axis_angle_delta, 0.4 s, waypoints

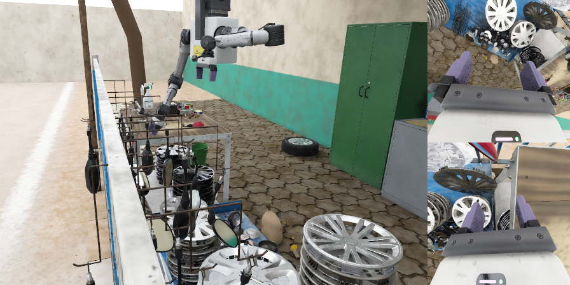R 328 -272 950, 43 -25 -87, -12 -97 22, 62. L 328 398 1396, 8 -2 -100, 11 -99 3, 94. Base. Camera 1296 1820 1584, -56 -77 -30, -81 58 2

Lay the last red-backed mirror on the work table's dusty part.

right position: 11.9 4.7 -0.3; rotation: -0.64 -0.77 0.02 20.5
left position: 0.0 0.0 0.0; rotation: -0.94 0.33 -0.04 0.1
base: 0.0 0.0 0.0
